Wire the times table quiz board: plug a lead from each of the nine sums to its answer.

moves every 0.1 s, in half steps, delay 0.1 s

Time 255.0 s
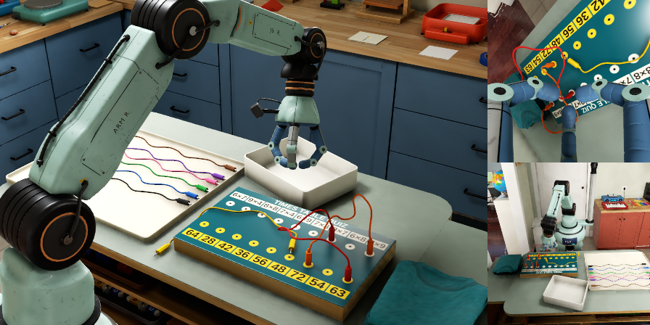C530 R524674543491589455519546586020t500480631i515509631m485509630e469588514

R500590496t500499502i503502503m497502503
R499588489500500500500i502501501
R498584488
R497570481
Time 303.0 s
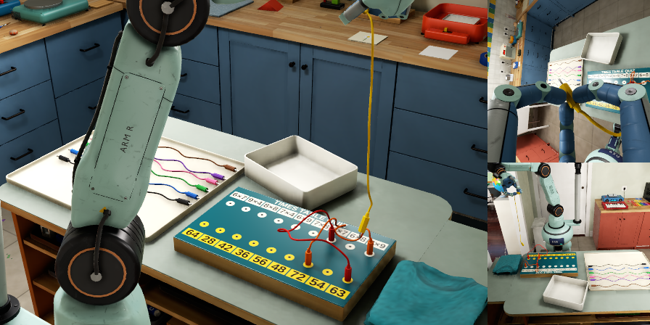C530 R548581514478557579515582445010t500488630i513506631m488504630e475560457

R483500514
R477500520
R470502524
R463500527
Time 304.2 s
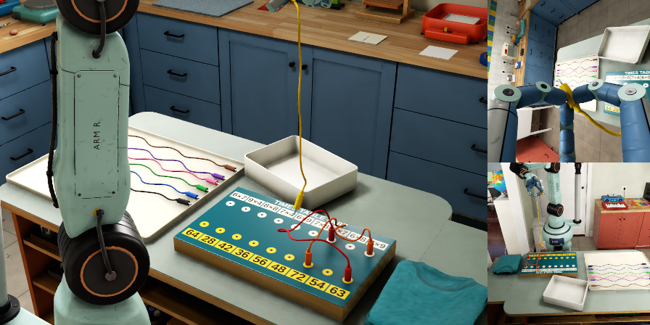C530 R518582539479557579515582445010t500489629i513506631m488504630e451556456

R423512563m509498494
R425514562
R425518559
R427522558
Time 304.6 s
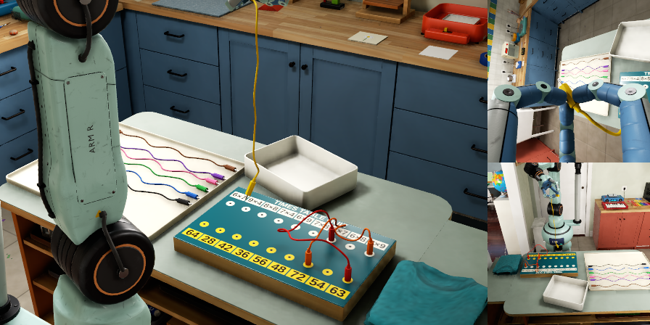C530 R501585553479557579515582445010t500489629i513506631m488504630e444555450

R432528555
R439532552
R447534545
R453536539
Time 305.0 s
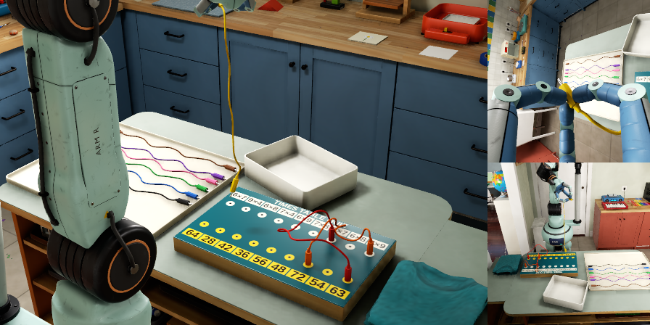C530 R486592565479557579516582445010t500489629i513506631m488504630e444555446

R459536534
R465536528i491497494
R471534525
R475532521
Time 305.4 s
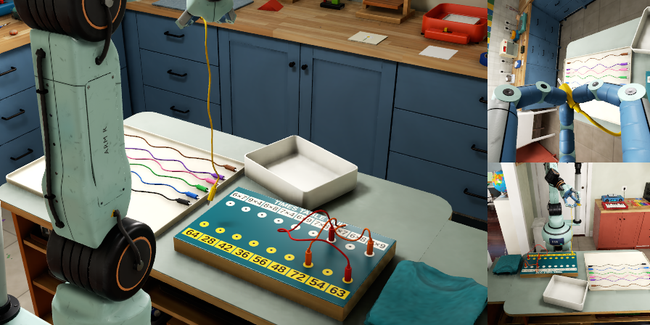C530 R477600572479557579516582445010t500489629i513506631m488504630e447555445

R481530515
R487526509
R492522507
R497518504
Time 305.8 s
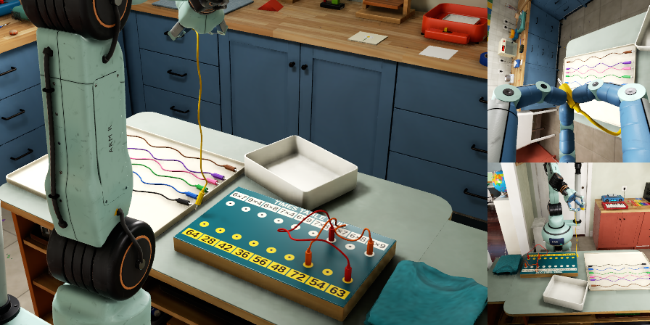C530 R473606575479557580516582445010t500488629i513506631m488504630e449555447

R498516501
R500512500
hold
hold
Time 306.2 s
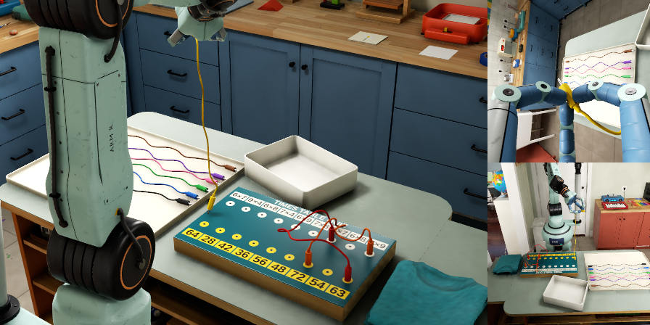C530 R473609576479557580516582445010t500488629i513506631m488504630e449555448

hold
hold
hold
hold
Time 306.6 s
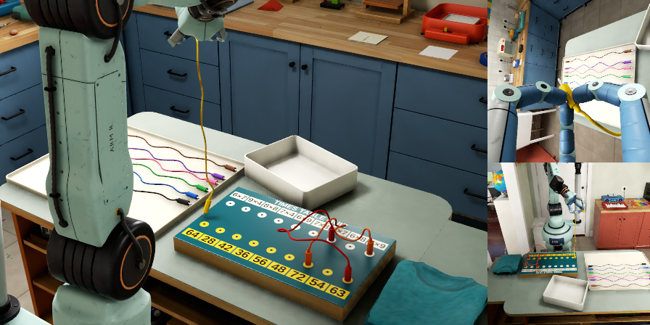C530 R473609576479557580516582445010t500488629i513506631m488504630e449555448

Rt500501501
hold
hold
Rm509499494
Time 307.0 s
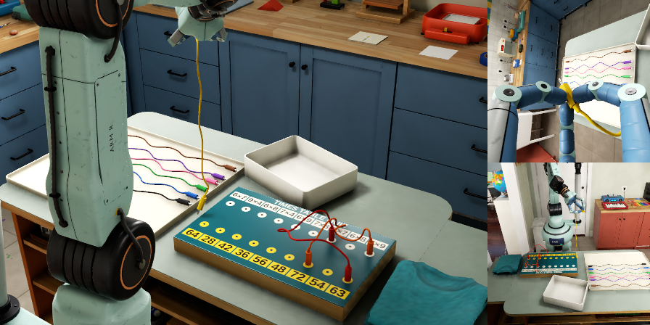C530 R473609576479557580516582445010t500488630i513506631m488504630e449555448

Rt499500500i492498495
Ri493498495m508499495
Rt500499500i493499496m507499496
hold
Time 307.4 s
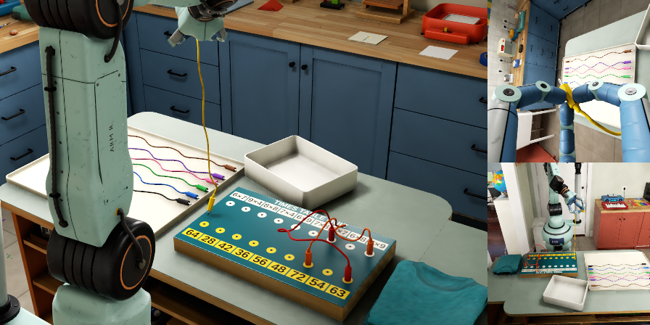C530 R473609576479557580516582445010t500488631i513506631m488504630e449555448

hold
Rt500501499i492498495m508499494
Rt500502499m509498494
Ri491497494
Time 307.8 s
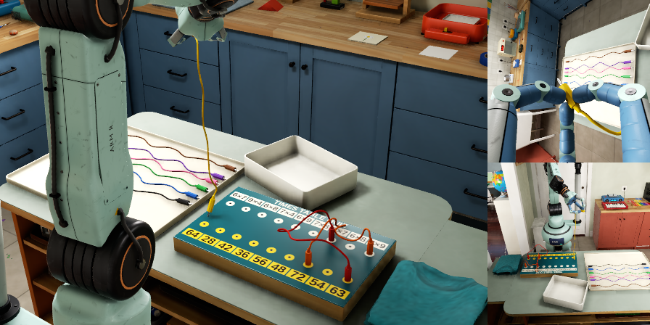C530 R473609576479557580516582445010t500487630i513506631m488504630e449555448

Rt500502499
hold
hold
Rt500501500
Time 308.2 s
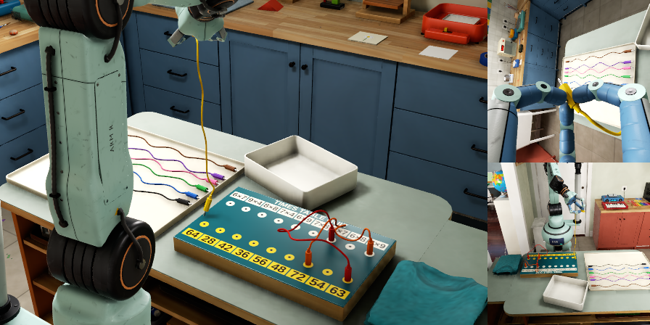C530 R473609576479557580516582445010t500489629i513506631m488504630e449555448

hold
hold
hold
R504504495498500501500
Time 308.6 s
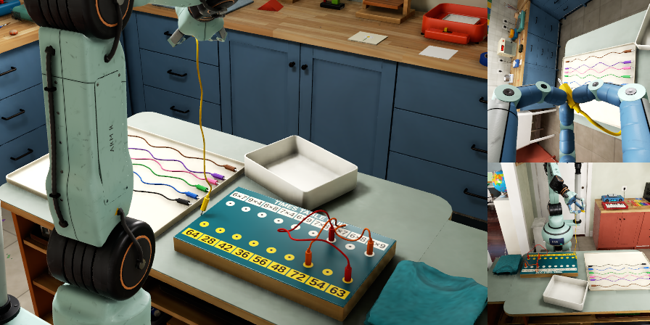C530 R473609576479557580516582445010t500489630i513506631m488504630e449555448

R513506491
R523512483
R530518476
R539522472498500501500t500500501
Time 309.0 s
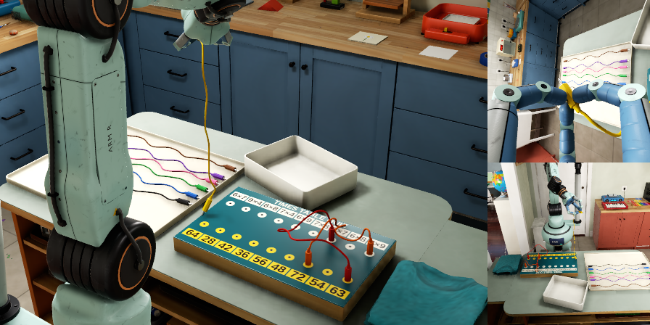C530 R477611573479557579515582445010t500489630i513506631m488504630e449555448

R548528467496502500500
R557534466487502498500
R566540466479502495500i492497495
R576548467471504493500i492498495
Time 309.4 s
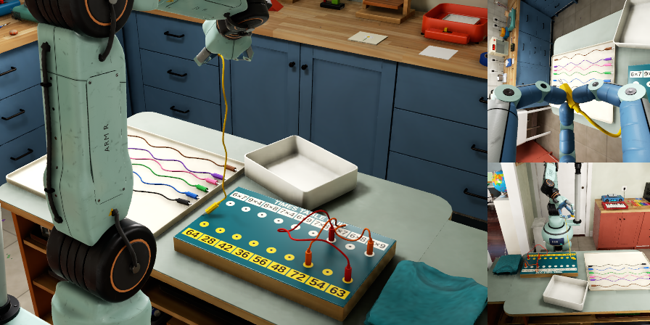C530 R488617565479562576515578440010t500488630i513506631m488504630e449555450

R585554467464506492500m508499495
R589558467457508492500
R589562467454508491500i493498496
R589566467450510493500
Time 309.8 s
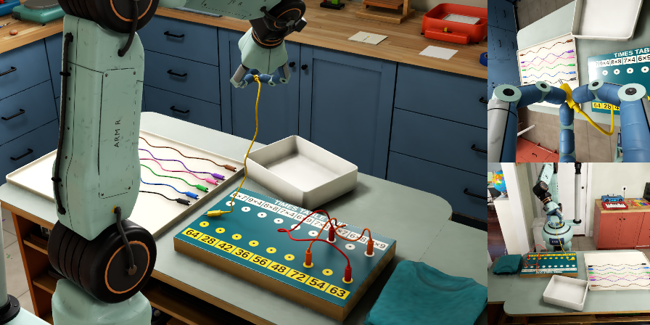C530 R507630557486582556516557420010t500488631i513506631m488504630e455556459

R585568467450512496500
R580574467447516499500
R576580465443518500500
R573582467441518501500
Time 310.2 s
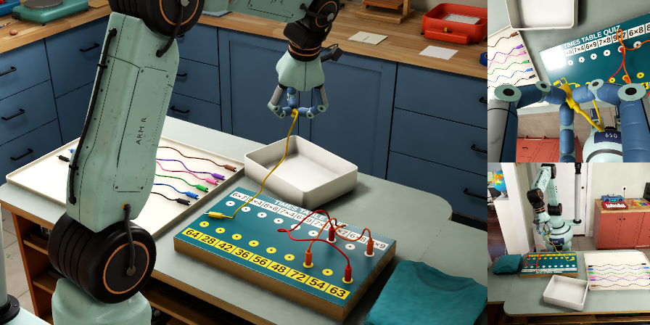C530 R526647548491597521507522403010t500488631i513506631m488504630e469562472

R572584469443520500500
R574586468442520498500
R571588468442520498500
R563588470447518499500
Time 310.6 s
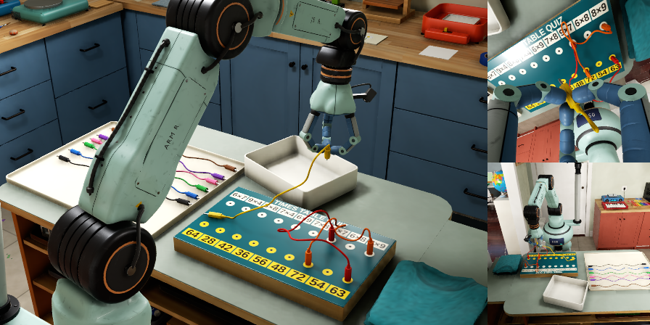C530 R542665539491597479493479403010t500488631i513506631m488504630e486577489

R554586475454514500500
R546586479462510505500
R536586482467510511500m507499496
R527582487476508511500
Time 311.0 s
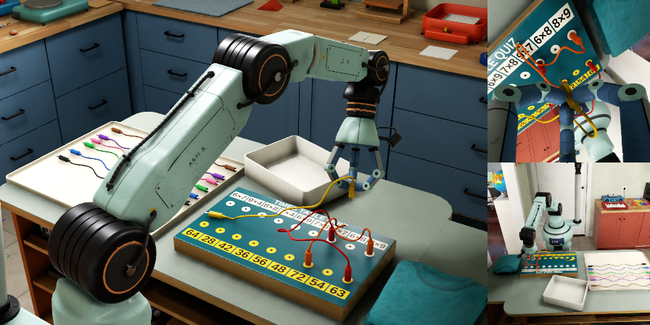C530 R553684533484585450484448416010t500488631i513506631m488504630e501602503

R518574490484504509500i494499496
R510560492489502506500
R505546497495502503500
R503532501
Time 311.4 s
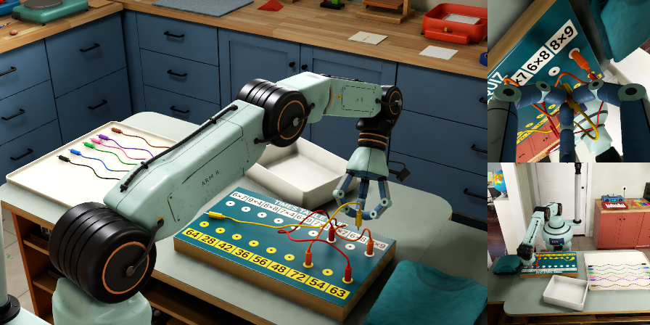C530 R556699530477578442485438423010t500488631i513506631m488504630e509624508

R500518500
R500508500t500500499
hold
hold
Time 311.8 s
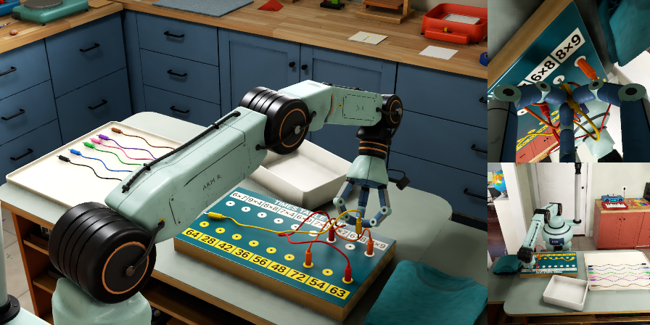C530 R556702530477578442485438423010t500488630i513506630m488504630e510628509

Rt500502499i492497495m508498494
R500500500t500503499i491497494m509497494
Ri490497494m510497493
hold
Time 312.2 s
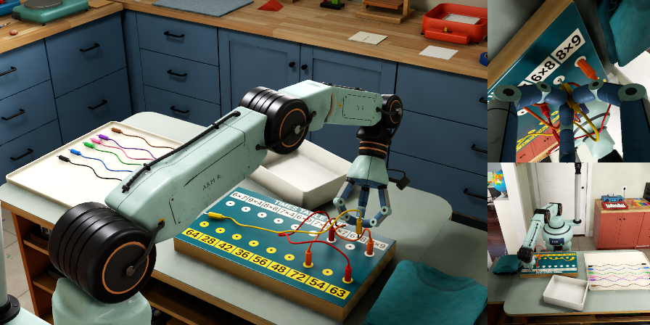C530 R556702530477578442485438423009t500489629i513506630m488504630e510628509

Rt500501500i491497494m510498494
Rm510499494
Rt500500501i492497495m509500495
hold
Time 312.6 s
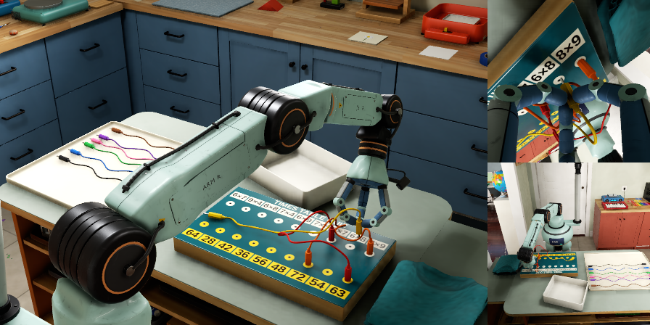C530 R556702530477578442485438423009t500489629i513506631m488503630e510628509

R497502499498498501500t500499501
R495506498496498502500i493497495m508501495
R492508493497498504500i494498496m508501496
R486508487497500504500
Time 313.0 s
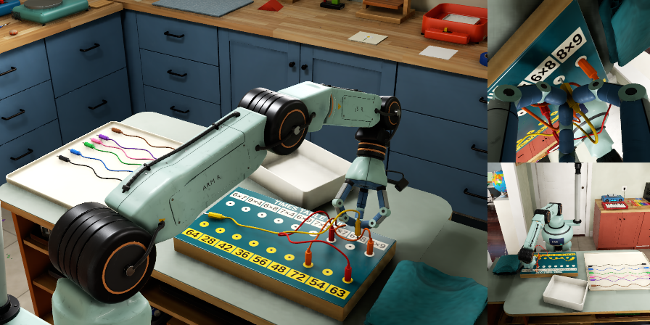C530 R555703530477577440486437424010t500488630i513506631m488503630e510629509

R480504481
R479502478i493498496
R479500475t500504499i491496496m508498497
R481500474t500504498m508498496
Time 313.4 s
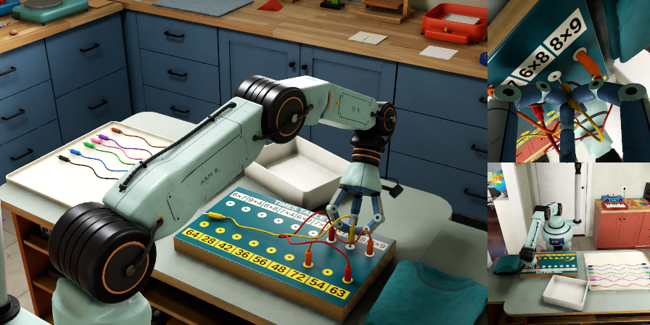C530 R551704526476576440487436424010t500488630i513506631m488505630e509622508

R482498476
R484498479t500502499i491499496m507498496
R492498490t500501501i493502498m505499498
R505498509t500499502i494504499m504499499
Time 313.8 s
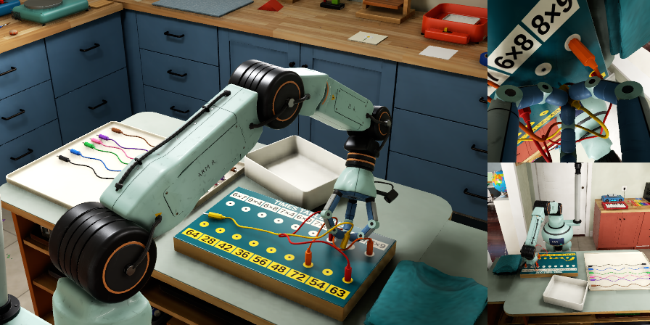C530 R548704521476576440487436424008t500490629i514501631m489506631e507615506

R513500520i495504499m503499499
R519500526500500500500
R519500526i496502499m503499499
R514500522t500499501i497501499m503500499
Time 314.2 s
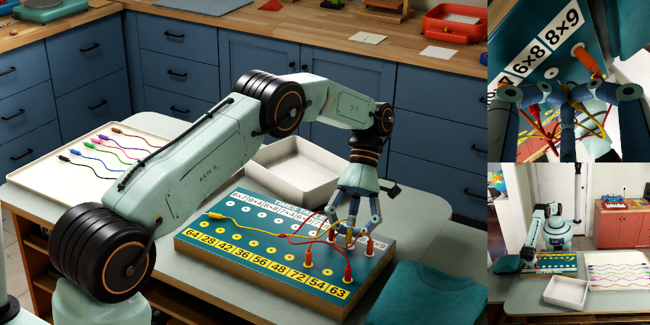C530 R552704526476576440487436424009t500489631i513505633m488505633e509622508

R509500513t500497501i499502500m500502500
Rt500497501i499502500
R500500500m500503500
Ri499501499
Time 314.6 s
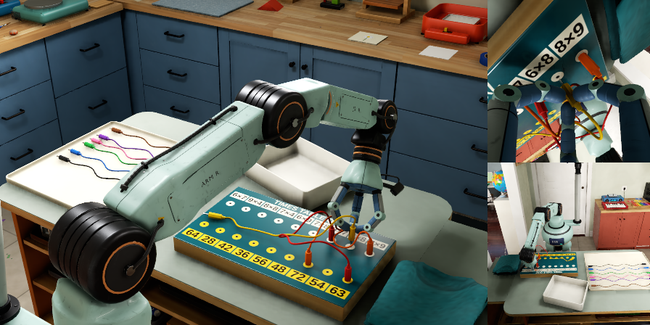C530 R553704528476576440487436424012t500487632i513507633m487507633e509625509

R500500500m501501499
Rm502500499
Ri498500499
hold
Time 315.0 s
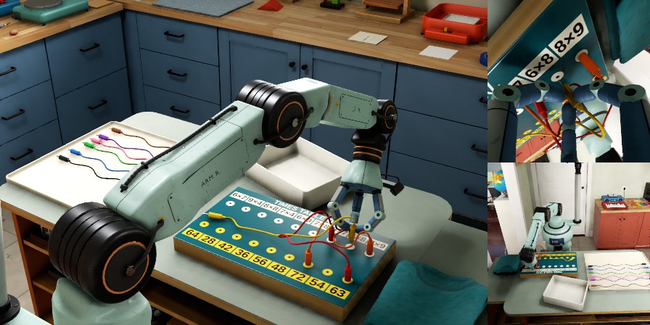C530 R553704528476576440487436424013t500486632i513508633m487508633e509625509

hold
hold
Ri498499499m502500499
hold
Rm502499499
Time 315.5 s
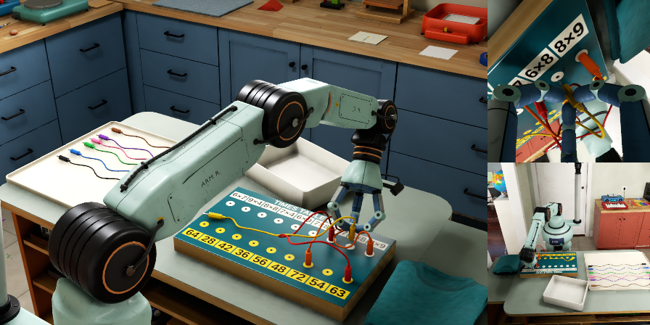C530 R553704528476576440487436424013t500486632i513508633m487508633e509625509

hold
Ri497499499m503499499
hold
Rt500501500i498499499m502499499
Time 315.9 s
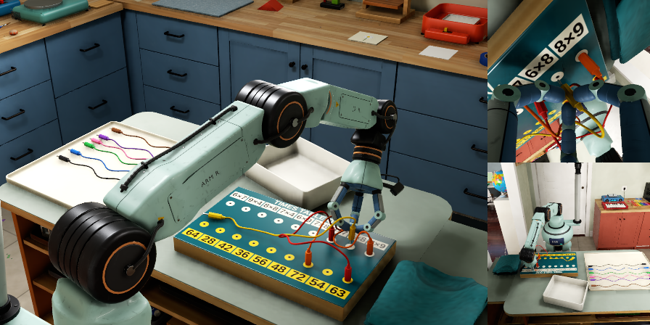C530 R553704528476576440487436424013t500486632i513507633m487507633e509625509

Rt500503498i495497496m505497496
Rt500506496i491495493m509495493
Rt500508495i488494491m512494492
Rt500505497
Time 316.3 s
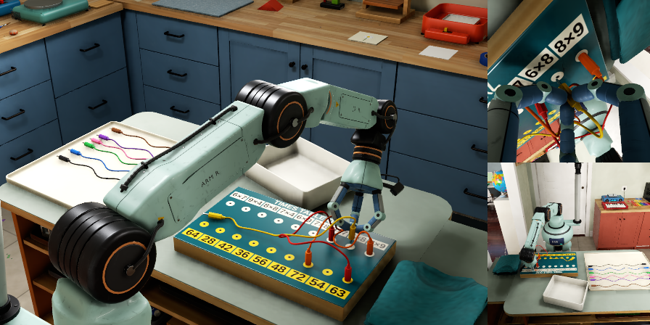C530 R553704528476576440487436424009t500490630i513505632m487505632e509625509

Rm512496492
Rt500501501
Rt500500501i488496492m512497492
Ri489497493m512498492
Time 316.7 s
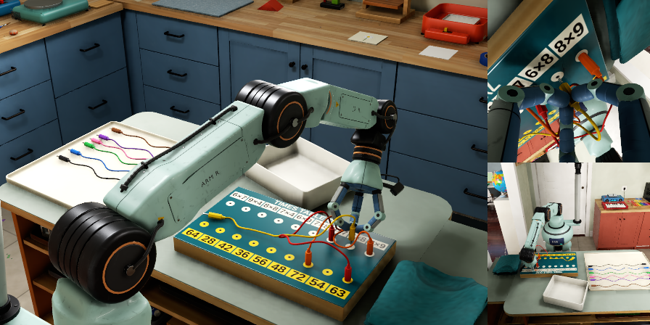C530 R553704528476576440487436424007t500492629i513505632m487504632e509625509

Rt500500501m511499493
R496500497508502493500t500499501i490498493
R493500495513502486500i490498494
R495498496510502490500t500499501
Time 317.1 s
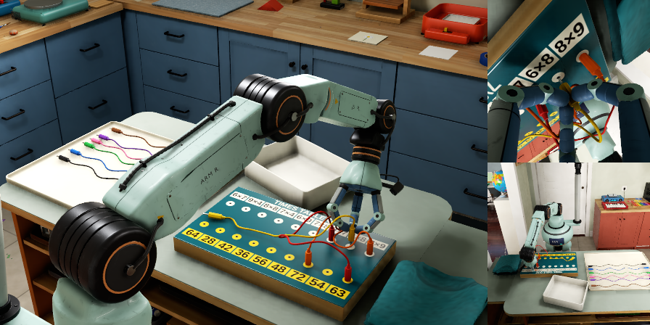C530 R552704528478579443484439422008t500491629i513505632m487504632e508622508

R499502498504500495500m510500494
hold
R501504502
R500504500
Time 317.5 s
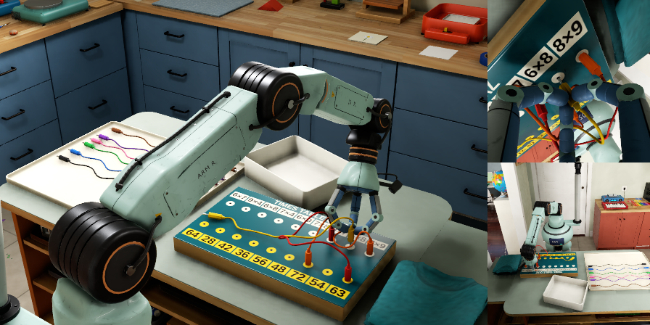C530 R552704528481581445482442420008t500491630i513505632m487504632e507616507

R500506500m510501494
R500506500t500499501
hold
R500504500t500503499i491497495m509498495
